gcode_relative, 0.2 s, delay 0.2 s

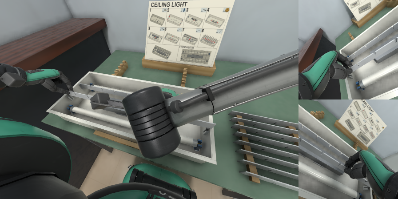R 329 61 128, 9 -1 -100, 100 1 9, 0, tips 15 42 124, 23 53 125, 7 53 126, -10 43 56, -22 42 51. L 324 470 124, 8 -1 -100, -100 -1 -8, 0, tips 16 -42 124, 25 -53 126, 7 -54 125, -10 -43 56, -22 -42 51. Base. Head 18 42. Camera 155 26 420, 58 23 -78, 30 -95 -6

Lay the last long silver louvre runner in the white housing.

T1 G91 G1 X-0.3 Y1.8 Z-2.2
T2 G91 G1 X0.0 Y2.2 Z-1.6
